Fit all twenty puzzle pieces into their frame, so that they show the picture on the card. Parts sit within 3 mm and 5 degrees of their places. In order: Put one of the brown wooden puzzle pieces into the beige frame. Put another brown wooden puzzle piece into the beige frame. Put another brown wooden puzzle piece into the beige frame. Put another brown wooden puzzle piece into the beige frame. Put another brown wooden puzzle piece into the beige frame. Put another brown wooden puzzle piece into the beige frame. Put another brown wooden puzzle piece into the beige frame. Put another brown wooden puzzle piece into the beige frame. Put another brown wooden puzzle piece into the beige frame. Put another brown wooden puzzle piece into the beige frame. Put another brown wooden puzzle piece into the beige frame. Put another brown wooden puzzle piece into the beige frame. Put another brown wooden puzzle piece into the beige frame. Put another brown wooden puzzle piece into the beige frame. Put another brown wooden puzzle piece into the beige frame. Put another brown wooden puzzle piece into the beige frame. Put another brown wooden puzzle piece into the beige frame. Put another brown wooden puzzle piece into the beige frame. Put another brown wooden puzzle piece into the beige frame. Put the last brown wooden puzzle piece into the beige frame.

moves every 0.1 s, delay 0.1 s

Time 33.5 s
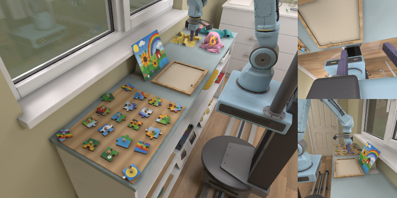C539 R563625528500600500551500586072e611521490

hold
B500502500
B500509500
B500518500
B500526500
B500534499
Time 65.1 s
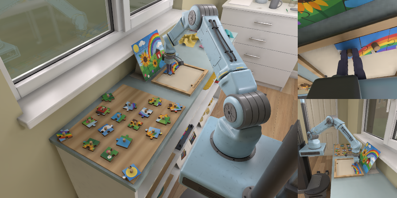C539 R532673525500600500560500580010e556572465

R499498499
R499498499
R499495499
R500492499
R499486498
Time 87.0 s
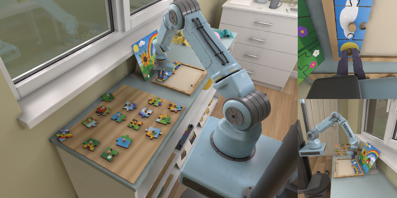C539 R518672504500600499595499470010e535563450

R500499500500500500515
hold
R500498500
R499498501
R499496500
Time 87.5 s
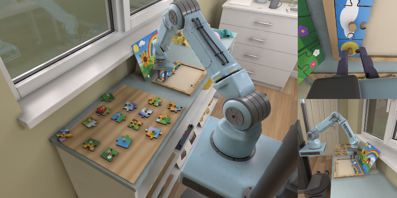C539 R518672504500600499595499470025e535563449

R499492500
R500486498500499500500
R499482494500497500500
R496482485500492500500
R492484475500486500500
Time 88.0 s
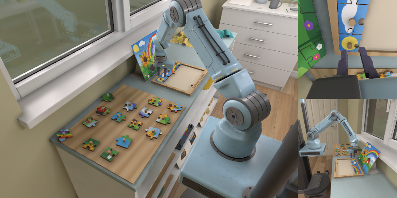C539 R518666503500600499596499472025e535559447

R488490462500479500500
R486496452500474500500
R485499446500472500500
R484499444500470500500
R484500443500469500500
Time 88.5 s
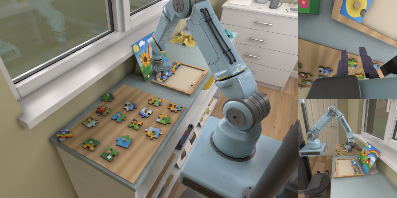C539 R511661482500600500599500512025e536548435

R484500444500470500500
R484500443500470500500
R484500444500470500500
R485502448499472500500
R487504454499475500500
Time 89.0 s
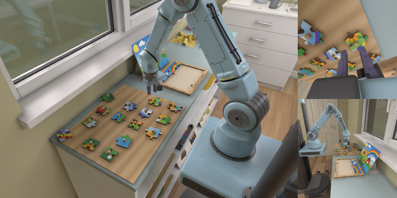C539 R502661450500600501576500565025e533540422

R490506463500480500500
R493509475500487500500
R496511487500493500500
R498510495
R500508498
